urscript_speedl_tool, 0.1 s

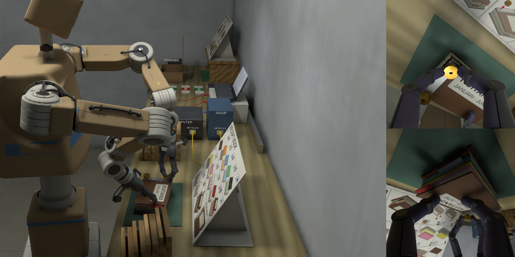R -135 794 1324, 46 76 45, -70 0 71, 33, tips 0 -25 146, 0 25 147. L -78 784 1458, 0 100 0, 61 0 -79, 18, tips 0 18 145, 0 -16 146. Base. Camera 859, 1 37 93, 100 -2 0

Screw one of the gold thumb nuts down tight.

speedl(in_tool([0.000, 0.000, 0.000, 0.00, 0.00, 0.00]), a=5) # right
rq_move(191) # right
set_thumb([0.000, 0.000, 0.000]) # right
set_index([0.000, 0.000, 0.000]) # right
speedl(in_tool([-0.002, 0.001, -0.007, -0.01, 0.02, 2.06]), a=5) # left
rq_move(248) # left
set_thumb([0.000, 0.000, 0.000]) # left
set_index([0.000, 0.000, 0.000]) # left
set_base([0.000, 0.000, 0.00])
